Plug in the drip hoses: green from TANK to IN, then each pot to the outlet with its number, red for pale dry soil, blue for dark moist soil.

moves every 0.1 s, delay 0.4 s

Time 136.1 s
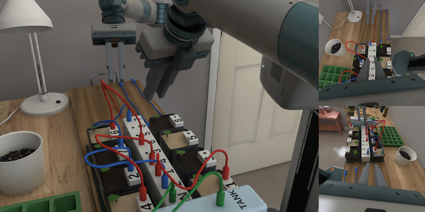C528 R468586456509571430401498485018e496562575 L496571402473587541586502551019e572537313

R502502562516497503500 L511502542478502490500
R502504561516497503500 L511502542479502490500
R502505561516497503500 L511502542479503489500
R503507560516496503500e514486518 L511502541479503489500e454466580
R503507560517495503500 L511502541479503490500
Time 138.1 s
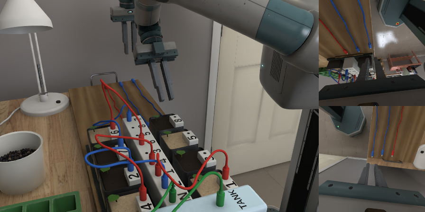C528 R468594544499600503406500467018e518544608 L503604457524574437593501536019e503513424

hold
hold
hold
hold
R501499497 L501500497
hold
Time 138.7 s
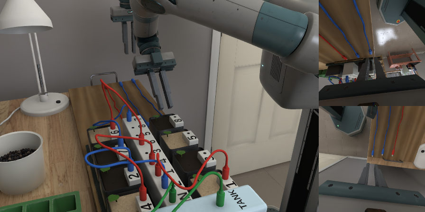C528 R468594544499600503406500466018e518544608 L503610458525570434593500535019e501520431

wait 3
L501505499
L501512499
L500519499
L500521500
L501519500
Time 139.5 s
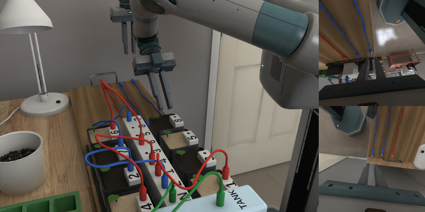C528 R468594544499600503406500466018e518544608 L503610458525571434593500536019e501520430

L501516500
L501510499
hold
hold
L501501499500500500481
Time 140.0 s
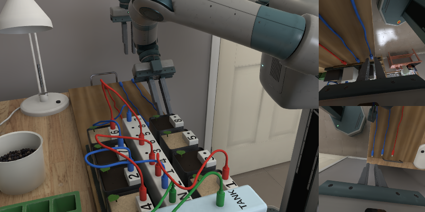C528 R468594544499600503406500466018e518544608 L503617458525570434593500536019e500525432

hold
hold
hold
hold
hold
R501499498 L502500498501500501500
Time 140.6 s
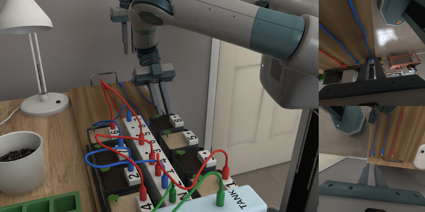C528 R468594544498600503406500466018e518544608 L503620458525570433593500536019e499526432

R502500498502500500500 L502499498503500501500
R502502497503500501500 L502498499506500502500
R503505495505500502500 L501496499509500503500
R503508494506500503500e493498492 L501494499513500505500
R503510493508500503500e491494489 L501493500516500506500
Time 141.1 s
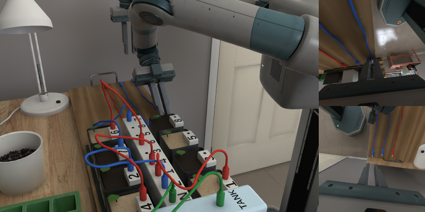C528 R468594544499600503406500466018e518544608 L502620458525570433593500536012e499526432

R503512492509500503500e490490487 L501494500519500507500
R503513491510500503500e489490486 L501494500520500507500
R504514491511500504500e487491483 L500495500521500507500
R504515491512500504500e486489481 L500496501522500507500
R505516490512499504500e485487478 L500497502522500507500
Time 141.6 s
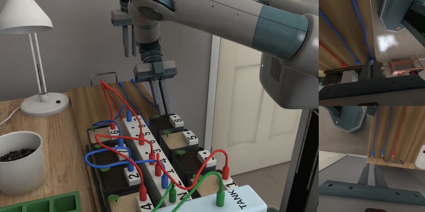C528 R469597542496599510406500466018e516543606 L502618458521580443594501535012e500521423

R505517490513499505500e483483472 L501497502522500508500
R505518489514500505500e482482470 L501497501521500508500
R505519489514500505500e480486466 L501496501518500507500
R505518488514500505500e479488463 L501496501515500505500
R504516490512500504500e482490466 L501498501510500503500
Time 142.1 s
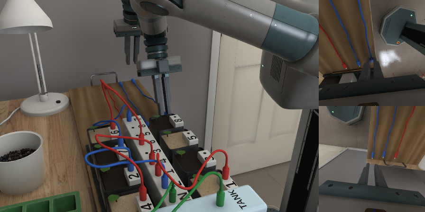C528 R470603539491596525406500466018e511539599 L502617459511594469594500535012e502516404

R503512493509500503500e486491471 L501499501506500502500
R502507496505500502500e492494482
L501499500501500500500
hold
hold
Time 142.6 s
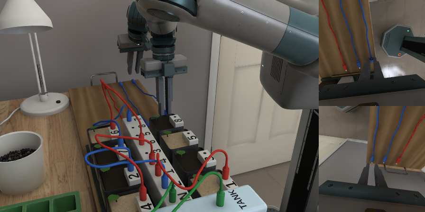C528 R471611535484589543406500466018e504532585 L502616459502600493594500535012e506515387

hold
R501504500
R501510500500499500500
R501515501
R501517501
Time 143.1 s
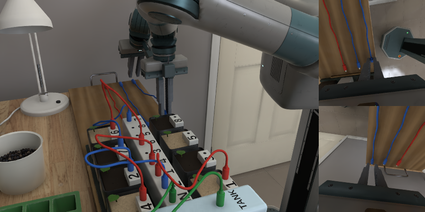C528 R471613534483586547406500466018e502530581 L502616459502600495594500535012e506516385

R501516500
R501513500
R501508499
hold
hold
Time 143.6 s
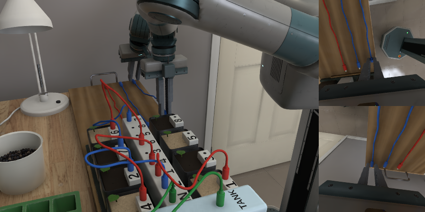C528 R471618534482587547406500465018e502533581 L502616459502600495594500535012e506516385

R501501499500500500481
hold
hold
hold
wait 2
R500500499499500500500 L501498500
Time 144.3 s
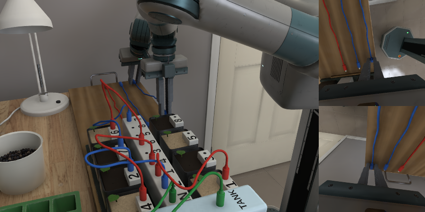C528 R471620534482586547406500465019e501535581 L502616459502600495594500535012e506516385

R501494495497500500500 L501493500502499499500
R502486489495501500500 L501485500505497498500
R504472480492503501500 L501474500509495497500
R506460472490505501500 L502464500512494495500e515496464
R506450464487506502500 L503456499516492494500e519499456
R507445459485507502500 L503451498518491493500e522502451
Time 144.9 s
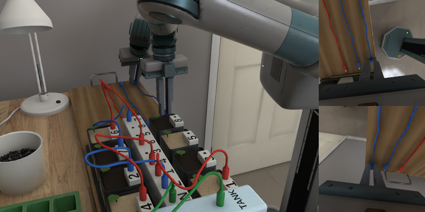C528 R471620534483587547406500465011e501535581 L502616459502600495594500535012e506515385

R507445453484507502500 L504451494519492493500e525506446
R508448447482508501500 L505454489520493494500
R509455441481508501500 L507460481520494497500
R510461436480509502500e497485481 L509466473521495499500
R511470431480509502500e494489477 L512474466520497502500
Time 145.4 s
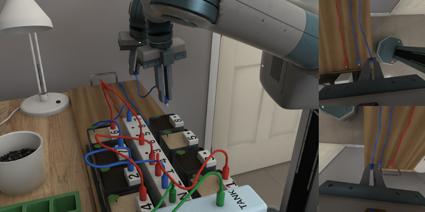C528 R473605523484592534404493472011e503527581 L502602460508599513590487543012e513514370

R511476427480509502500e492492473 L514480459520499504500
R511483425480508502500e490497471 L515487455518500505500
R511487424480508502500e489500470 L516490452517501506500
R511490424479508502500 L516493452514502508500
R511490424479508503500 L516493451512502509500
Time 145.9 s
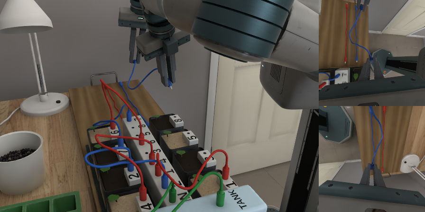C528 R476587499484598511402486486011e503519574 L505586452509591541585471544012e528520344

R511491425479509503500 L516495451510503509500
R511492425479509502500 L516495451508503510500
R511493425479508502500 L516495451506503510500
R510493425479508502500e490508462 L515495451503503511500
R510493425479508503500e491508460 L516496451501503512500
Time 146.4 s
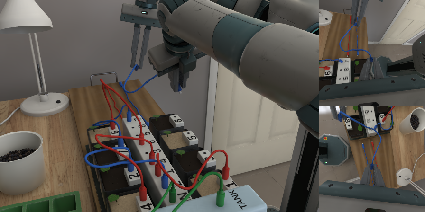C528 R481582467481597486402482503011e499518562 L511581432501579561589471536012e555536320

R510493425479509503500e492508458 L516497451500504512500
R510494425479509503500e493511456 L515498453500504512500
R510494426479509503500 L514500456500503511500
R510497427479509503500 L512505462500503509500
R510502430478509503500 L510511469500502508500
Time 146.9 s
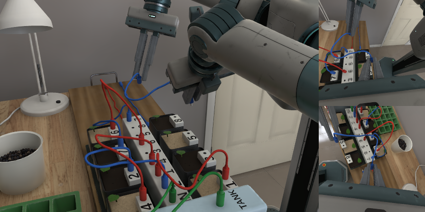C528 R485579436476589463404482520011e495520546 L517580411492573568594482530012e583548309

R509513439477509503500 L508519478500502506500
R507526451477509503500 L505526485
R506537467478509503500 L503530493
R505542480480508503500e491573489 L502530498499500501500
R503538490483507502500e495566494 L501525501e505505502
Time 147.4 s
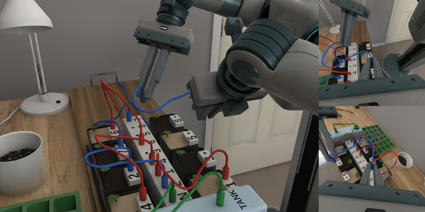C528 R489577405467575443408487537011e493526527 L523581393484571569597497526012e604556307

R504528495487505502500 L501519501
R503517498
L502504500
hold
hold
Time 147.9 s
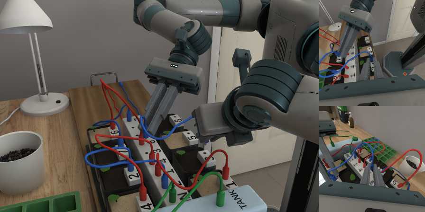C528 R491591391457555429413497550011e489550518 L524592389483570569597500525012e612558308

hold
hold
hold
hold
R501499503 L501499503
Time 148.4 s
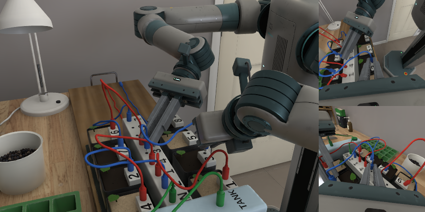C528 R492596390455550426415500552011e489558518 L524595389482571568597500525012e612560308

hold
hold
R501499502
R501499502
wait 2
R501502501 L500502502
R501505501 L500505502
R501507501 L500507501
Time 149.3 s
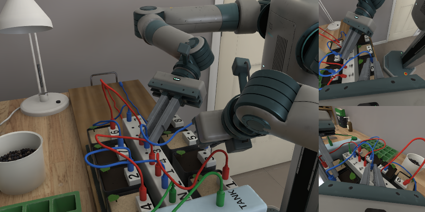C528 R492596391455550426415500552011e489558518 L524595390482571569597500525012e612560308

R501507501 L500507501
R501506501 L501506501500500500500
R501506501 L501506501
R501506501 L501506501
hold
hold
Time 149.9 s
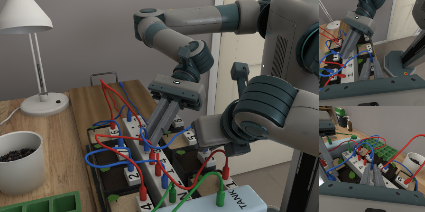C528 R492598391454550426415500552011e489561519 L524597390482570569597500525012e612560308

hold
R501505501 L501505501
R501507501 L501507501
R501509501 L501509501
R501510501 L501510501
R501511501 L501509501
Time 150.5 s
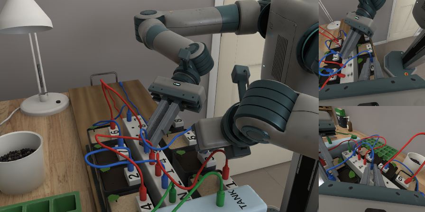C528 R492599391454549426415499552011e489562519 L524598390482570569597500525012e612560308

R501512501 L501509501
hold
hold
R501505501e500496498 L500506502
R501503501502500498500e500492497 L501504502
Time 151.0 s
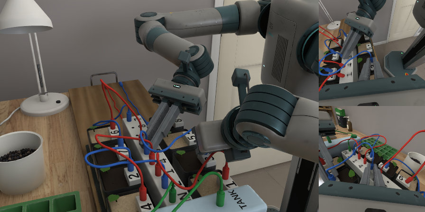C528 R492600391454548426415499552011e489564519 L524599390482569570597501525012e613560308

R501501501 L501501502
R501499501 L501500502
L501499501
R502498501
hold
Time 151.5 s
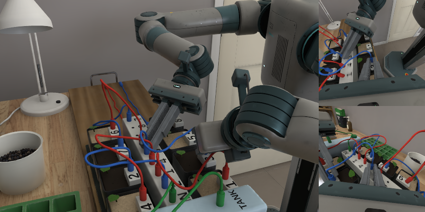C528 R492600391454549426415500552011e489564519 L524599390482569570597500525012e613560308

hold
hold
R502498501500500500510 L501499501499500500510
R502498501500500500507 L501499501499500500507
hold
hold
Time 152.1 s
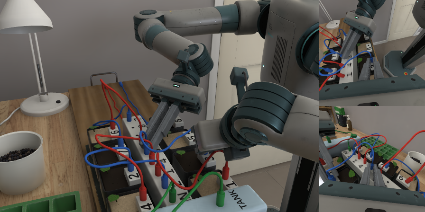C528 R492600391455550426415500553011e489562519 L524599390483570569597500525012e612560308

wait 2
R503493506 L502495498
R507485512 L503488494
R511474523 L504478488
R511467533502500499500e498470523 L504471485499500500500e504500500
R503469547506501498500e498460536 L502466487496500499500e495497499
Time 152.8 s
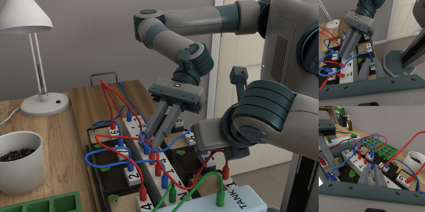C528 R492600391455550426415500552018e489561518 L524599390483571568597500525019e612560308

R493476559510502497500e500454546 L498465493493500498500e480492498
R483485568513502495500e504456554 L492468502488499496500
R477491572515503494500e507457558 L487471510485499495500
R474494573516503494500e511459556 L483477518482499494500
R474495573517502494500e514463555 L480481523480499494500
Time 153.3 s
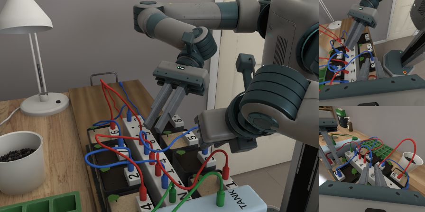C528 R494591400455552428415499553018e488553526 L525591385482572567597500525019e613560308

R474496572517501494500e516468554 L476488528479499494500
R474497572517499494500e518473553 L473493533478499494500
R474499572517496495500 L470498537477499494500
R473500572517494495500 L468501539477498493500
R474502572517491495500 L467502541477498493500
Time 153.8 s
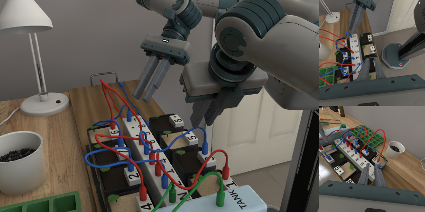C528 R485587428456568441417494555018e491536549 L519580388488585551596498526019e593550308

R474502571517489495500 L466502541477498494500
R474504570517486495500 L467503541476499494500
R475505569516483495500e515502532 L467503540477499494500e425463574
R475506566516481495500 L469503539478499494500
R476507563515480495500 L470502537479499495500
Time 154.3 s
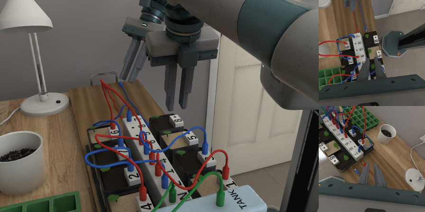C528 R473586457464583457413488548018e498528571 L506579402497598522596497529019e556532320

R477507560515480496500 L472503535480499495500
R478507558515480496500 L474505533480499495500e457481578
R478507558515480496500 L476509531481499495500e466476580
R478507558515479495500 L478512529481499496500e474474582
R478507558515479495500 L481518527482499496500e475487579
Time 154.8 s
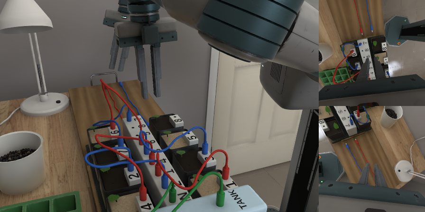C528 R462589484479593471404486524018e504529584 L492580418507599490595497531019e525517349

R478507558514479495500 L483525526482499496500e477497579
R478507555514481496500 L486537525482499495500e476510581
R479507552513482496500 L488547523481499495500e475524581
R483505541511486497500 L491551521481499495500
R489503529508490498500 L493550518482500496500
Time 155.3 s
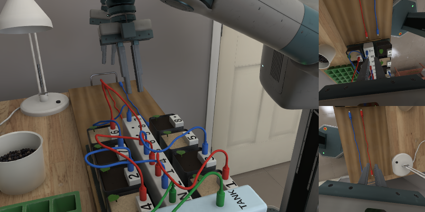C528 R452592508492599486401491492018e506531588 L482585431515592463594498534019e511508381

R494501516505494500500 L496541514486500497500
L498530510490500498500
L500517505
hold
hold
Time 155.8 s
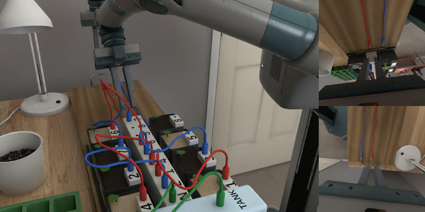C528 R443595528499600500405499468018e505532587 L476603441524577441593499536019e501518412

R501499499 L501500499500500500500
hold
hold
hold
hold
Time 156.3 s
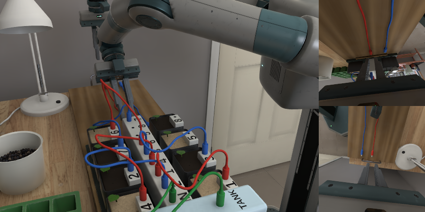C528 R443595530499600503406500466018e505532587 L475611443525571434593500536019e498526421

hold
R502498497 L501499497
R502498496
L501500497
hold
hold
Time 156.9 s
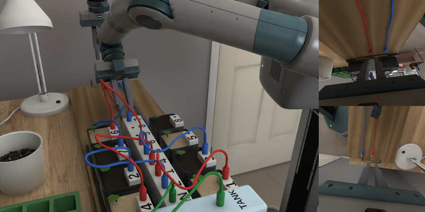C528 R443595530498600503406499466018e505532587 L475611443526571434593500536019e498526422

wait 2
L502505499
L502511498
L502517498
L501519498
L501518499
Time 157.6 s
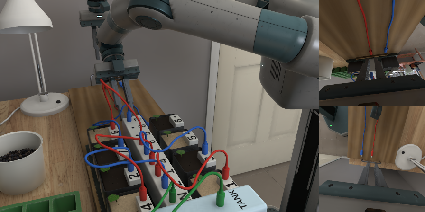C528 R443595529498600503406499466018e505532587 L475611443526571434593500536019e498526421

L501515499
hold
L501504499
hold
hold
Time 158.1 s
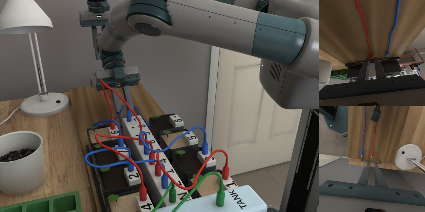C528 R443595529498600503406499466018e505532587 L475617443526571434593500536019e497530421

L501500499500501500481
hold
hold
hold
R502500499501500500500 L502500499502500501500
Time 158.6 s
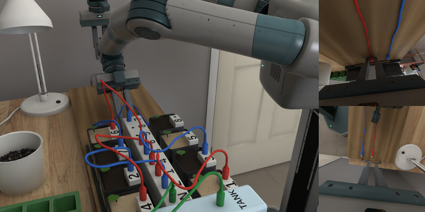C528 R443595529498600503406499466018e505532587 L476620443526571434593500536018e496532422

R502502498502500500500 L502498499504500501500
R502504496504500501500 L501497500508500503500
R503506494506500502500 L501494500511499504500
R503508493508500503500 L501493500515499505500
R504510493509500503500 L501493499518500506500
R504512493510500504500 L501494500520500507500e507483456
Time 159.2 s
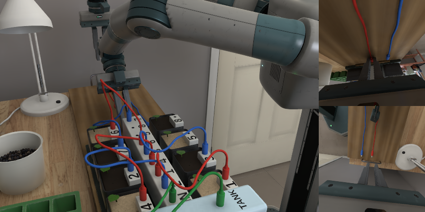C528 R443595529499600504406500466018e505532587 L476619443524572435594500535011e497531421

R504513492510500504500 L501496500521500508500
R504514492511500504500 L501496501521500508500
R505515491512500504500 L500496501521500507500
R505516490513500504500 L500496502521500507500
R505517489514499505500 L500497501521499507500
